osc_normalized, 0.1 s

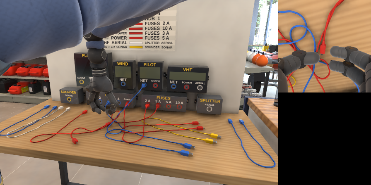R 682 -157 70, 9 -4 -100, 30 95 -1, 18, tips 0 -21 159, 15 19 160, -15 19 160. Base. Camera -103 -538 413, 93 26 -28, 27 -96 0

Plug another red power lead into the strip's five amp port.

[0.035, 0.021, -0.041, 0.001, 0.001, 0.019, 0.70, 0.000, -0.010, 0.000, 0.000, 0.010, 0.000, 0.000, 0.009, 0.000, 0.000, 0.000, 0.000]
